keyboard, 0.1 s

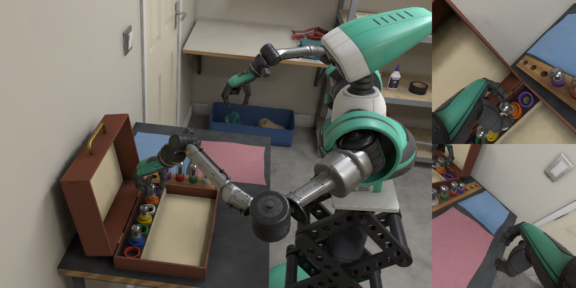R 124 752 1481, 1 100 0, -100 1 5, 36, tips 15 21 124, 24 72 125, 6 72 125, -10 40 66, -22 39 60. L -143 850 1085, 0 100 0, 96 0 -29, 36, tips 15 -21 124, 24 -72 125, 6 -72 125, -10 -40 63, -21 -39 57. Base. Camera 931, 3 53 85, 100 -6 0

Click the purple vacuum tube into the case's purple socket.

L> d1 r12 w2 x1 little 0 0 1
